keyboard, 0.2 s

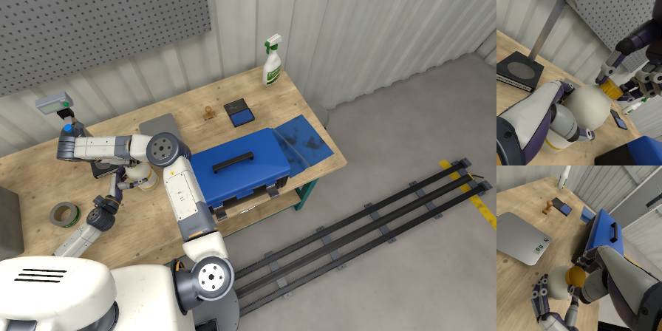R -442 915 450, 0 100 0, 93 0 37, 36, tips 18 21 124, 23 73 125, 6 71 125, -9 40 61, -21 39 56. L -444 1004 450, 78 21 59, 60 0 -80, 80, tips 16 0 125, 21 -95 125, 4 -96 125, -13 -95 122, -27 -92 108. Base. Camera 1130, -1 90 43, 100 1 0

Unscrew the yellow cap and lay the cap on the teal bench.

R> q6 x15 ring 0 0 -1 little 0 0 -1 L> f1 x15
